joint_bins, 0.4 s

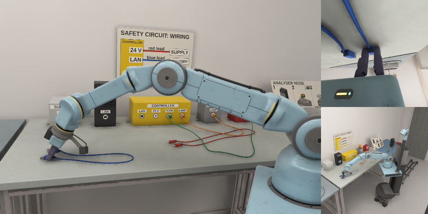R joints -11 69 5 51 -5 40 -31, 813 198 836, 40 22 -89, -48 88 0, 14. Torso joints 509. Base. Camera 162 744 1230, 41 -88 -25, -90 -43 6

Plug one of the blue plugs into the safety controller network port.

131 111 124 148 131 124 137 17 128 128 128 128
